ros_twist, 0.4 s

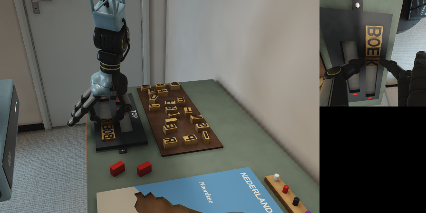R 412 276 40, -12 5 -99, -98 14 13, 36, tips 0 -32 175, 30 114 166, 0 28 178, -30 106 171. Camera 285 -516 536, 32 81 -50, 93 -37 1

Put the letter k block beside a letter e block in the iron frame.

twist: {linear: {x: -0.007, y: -0.006, z: -0.010}, angular: {x: -0.02, y: -0.15, z: 0.00}}
gripper: {position: 0.022}
thumb: {thumb_x: 0.000, thumb_y: 0.000, thumb_z: 0.000}
index: {index_x: 0.000, index_y: 0.000, index_z: 0.000}
middle: {middle_x: 0.000, middle_y: 0.000, middle_z: 0.000}
ring: {ring_x: 0.000, ring_y: 0.000, ring_z: 0.000}
